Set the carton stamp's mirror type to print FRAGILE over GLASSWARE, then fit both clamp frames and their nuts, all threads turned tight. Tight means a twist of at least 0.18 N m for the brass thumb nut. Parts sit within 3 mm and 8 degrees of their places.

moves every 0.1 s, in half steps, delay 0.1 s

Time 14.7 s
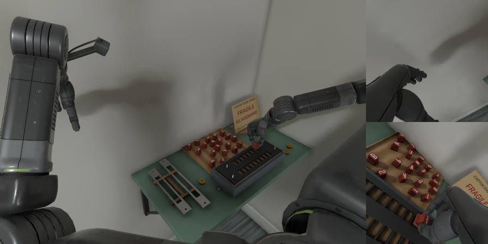C533 R579650439514599496439512579006t515533624i515561625m507545562r490542556l478542551e658569405 L430570368500600500560500420096t515512623i521394624m504394625r487393622l472396602e446574290

hold
hold
R501502496503500500500
R501506496506500500500
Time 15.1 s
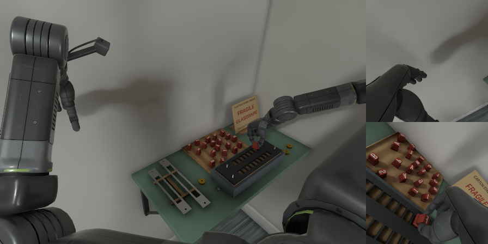C533 R579650439514599496439512579006t515533624i515561625m507545562r490542556l478542551e658569405 L430570368500600500560500420096t515512623i521394624m504394625r487393622l472396602e446574290

R501508496
R503506500503500500500
R503502503503500500500
R501502499514500494500
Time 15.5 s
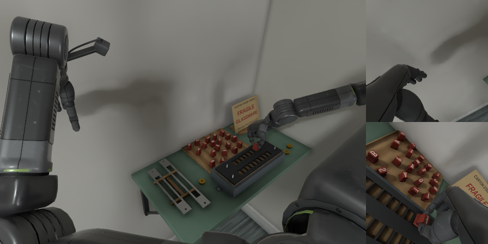C533 R579652439515599499439510579006t515533624i515561625m507545562r490542556l478542551e658570405 L430570368500600500560500420096t515512623i521394624m504394625r487393622l472396602e446574290

R498504490529500490500
R497506486535500489500
R497508489524500495500
R500508494
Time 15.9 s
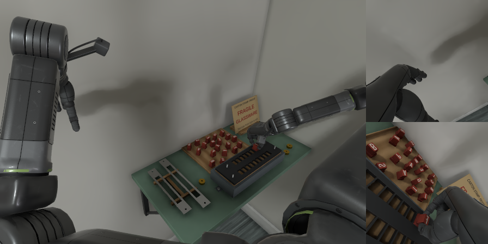C533 R579653438520596517440499580006t515533624i515561625m507545562r490542556l478542551e656573405 L430570368500600500560500420096t515512623i521394624m504394625r487393622l472396602e447574290

R500508497
hold
hold
R500498497
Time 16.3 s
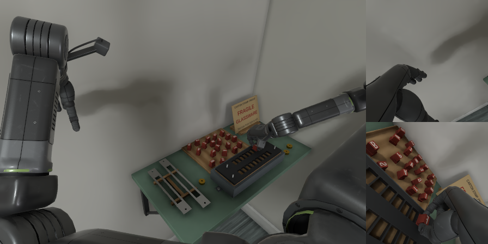C533 R579655438520596519440497580006t515533624i515561625m507545562r490542556l478542551e656574406 L430570368500600500560500420096t515512623i521394624m504394625r487393622l472396602e447574290

hold
R501498499
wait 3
Rt501507498i501492498
Rt499500500i500499500
Rt500499500i500501500
Rt500499500i500502500
Rt501498500i500502500
R500496497t501497500i500503500
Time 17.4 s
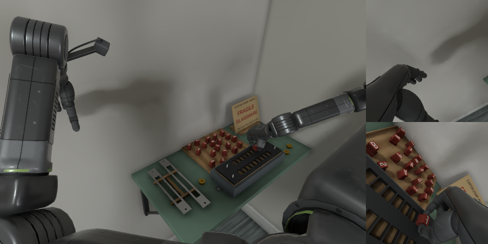C533 R579655438520596519440497580008t514531624i515563626m507545562r490542556l478542551e656574406 L430570368500600500560500420096t515512623i521394624m504394625r487393622l472396602e446574290

R500488497t500496500i500503500
R499474499500498500500t500497500m500500502r500498502l500499501
R499454504500492500500m500498507r500498506l501498505
R495442511500480500500m500499508l500498504
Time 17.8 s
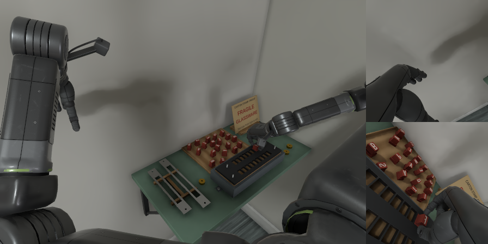C533 R579652438520596519439497579014t515527624i515566626m506545563r490542556l478542551e656573405 L430570368500600500560500420096t515512623i521394624m504394625r487393622l472396602e446574290

R488452527499458499500m500499507l501498506
R481472540497438500500m500501504r500500502
R482486544499436501500m500500502r500500502l501500504e508476497
R485494538499446501500m500500502r500500502l500500502
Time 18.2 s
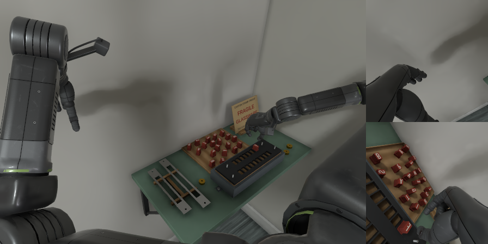C533 R576644443515596522419499559014t515527624i515567626m507544571r490540562l479539557e661568403 L430570368500600500560500420096t515512623i521394624m504394625r487393622l472396602e446574290

R487498534500452500500r500500502
R485500530500454500500m500500502r500500502l500500501
R486504529500454500500r500500502
R488508530500456500500
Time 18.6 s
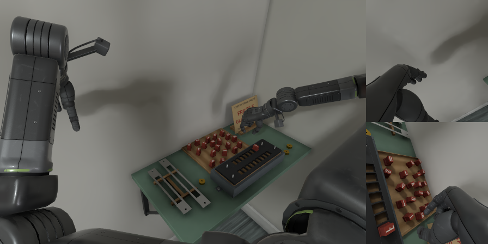C533 R572643451506596526403499526014t515527624i515567626m507544573r490540564l478539559e658565405 L430570368500600500560500420096t515512623i521394624m504394625r487393622l472396602e446574290

R489514529501458499500
R488516527500458500500e471532513
R486516526500458500500e471544510
R485528530500452500500e454560514
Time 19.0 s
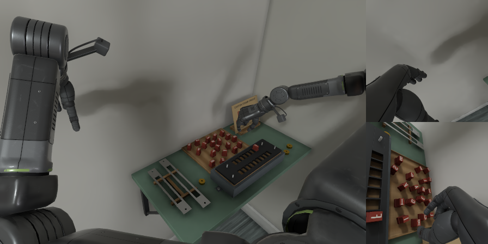C533 R569646458499596526400500496014t515527624i515567626m507544574r490540566l479539560e652568408 L430570368500600500560500420096t515512623i521394624m504394625r487393622l472396602e447574290

R484542537501444499500e428574517
R482552539500442500500
R486546531500452500500
R491534524501464499500
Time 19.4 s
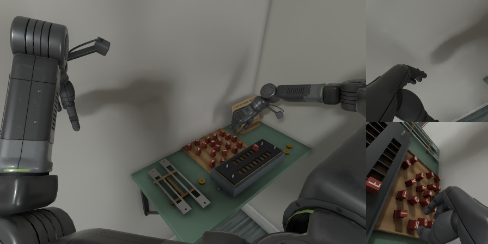C533 R566655465489597523409500459014t515527624i515567626m507544574r490540566l479539560e638582412 L430570368500600500560500420096t515512623i521394624m504394625r487393622l472396602e447574290

R496516513501480499500
hold
hold
hold
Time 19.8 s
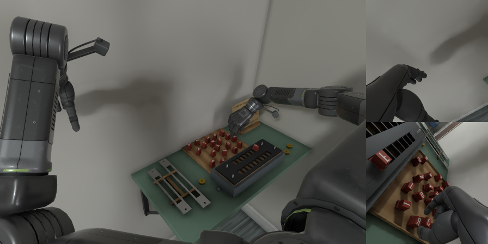C533 R564660469485597521417499444014t515527624i515567626m507544574r490540566l479539560e626586413 L430570368500600500560500420096t515512623i521394624m504394625r487393622l472396602e446574290

R501510501503502500500
R500522500
R499528499500502500500
R501524499
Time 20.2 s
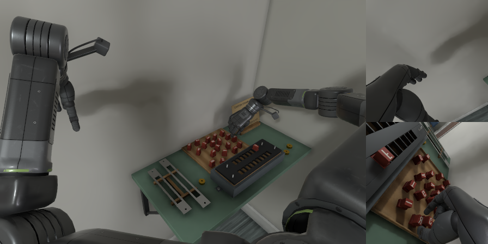C533 R564662469486596522417500445014t515527624i515567626m507544574r490540566l479539560e625588413 L430570368500600500560500420096t515512623i521394624m504394625r487393622l472396602e446574290

R501512499
hold
hold
hold
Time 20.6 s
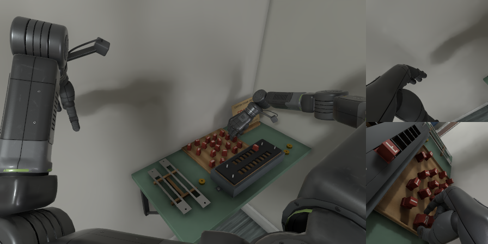C533 R564666469486597522416500445014t515527624i515567626m507544574r490540566l479539560e623590413 L430570368500600500560500420096t515512623i521394624m504394625r487393622l472396602e446574290

hold
Rt500505500i500494500
hold
Ri500494500
Rt500504500i500494500
Rt501503499i501495498
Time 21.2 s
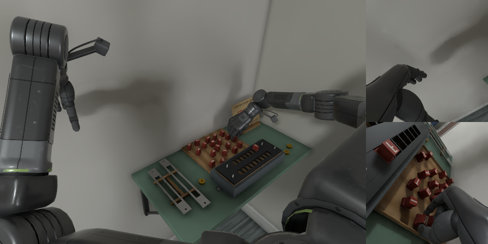C533 R564666469486597522416500445008t515530624i515563626m507544574r490540566l479539560e623590413 L430570368500600500560500420096t515512623i521394624m504394625r487393622l472396602e446574290

R500494497t501509497i502490496m500500498r500501498l500500498
R500480497t501514495i502486494m500500497r500500497l501500497
R500462497t501515496i502487496
R501436493500506500500t501514496m500500497r500500497l501501497
